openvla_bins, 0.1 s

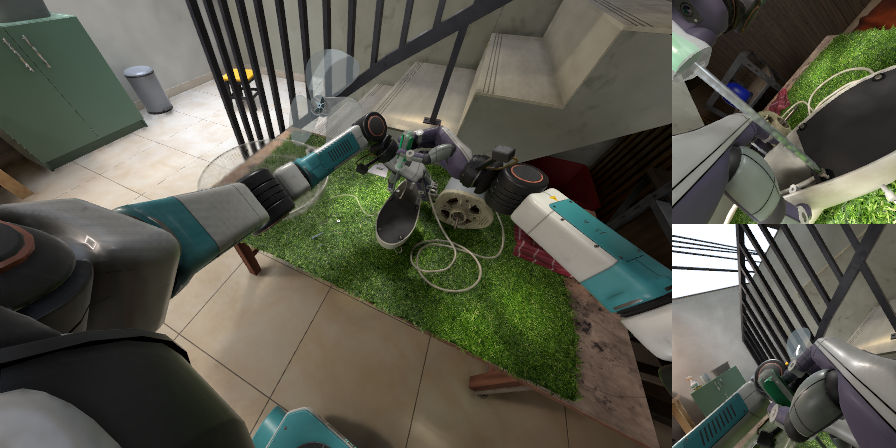R 147 -169 486, -96 -3 28, 14 -90 40, 13, tips 15 32 121, 21 61 123, 5 59 123, -12 60 119, -27 59 108. L 211 -89 657, 24 55 80, -89 -21 41, 71, tips 15 -6 122, 21 -96 121, 4 -88 123, -13 -86 120, -28 -88 105. Camera 544, 0 -64 -77

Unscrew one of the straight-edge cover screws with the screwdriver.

128 128 128 129 134 139 0 128 128 128 128 128 128 128 128 128 128 128 128 128 128 128 128 128 128 128 128 128 154 128 128 128 128 128 128 128 128 128 128 128 128 128 128 128
